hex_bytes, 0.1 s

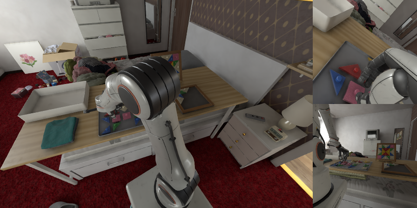R -299 664 541, -1 100 4, -24 -4 97, 21, tips 21 45 177, 33 87 178, 9 88 178, -14 57 94, -30 55 85. Base. Camera 728, 0 72 69, 100 0 0

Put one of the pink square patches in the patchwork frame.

8007FB819800800800D7A800800800800800800800800800800800800800800800800800800
